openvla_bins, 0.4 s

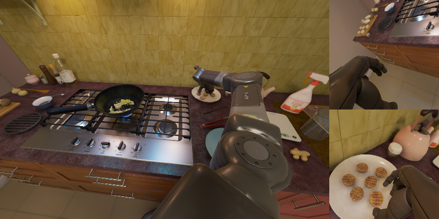R 297 -131 890, -7 50 86, 98 -13 16, 34, tips 15 13 124, 15 80 125, 7 44 74, -10 41 66, -21 39 59. L -485 270 215, 0 74 67, 72 47 -52, 68, tips 15 -5 125, 24 -88 125, 7 -89 126, -10 -41 66, -22 -39 59. Base. Head -46 42. Camera 568, 0 -74 -67

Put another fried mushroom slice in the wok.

135 129 133 128 130 128 90 128 128 128 128 128 128 128 128 128 128 128 128 128 128 128 128 128 128 128 128 128 181 128 128 128 128 128 128 128 128 128 128 128 128 128 128 128 128 128 128 128 128
